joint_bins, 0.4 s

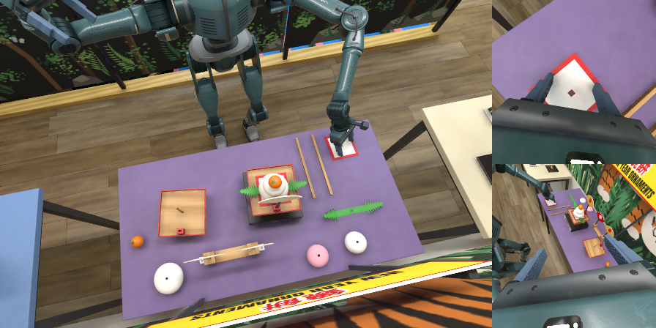R joints 121 72 -46 83 -59 113 -35, 326 -388 579, 52 59 -62, 85 -38 36, 110. L joints 87 40 -115 73 -116 55 82, 622 344 18, 41 26 -88, 55 -83 1, 75. Torso joints 426. Base. Camera 932 -165 1020, -34 9 -94, 31 95 -3

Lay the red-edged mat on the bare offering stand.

127 129 128 129 128 128 128 255 138 158 117 161 124 126 130 174 129 128 128 128
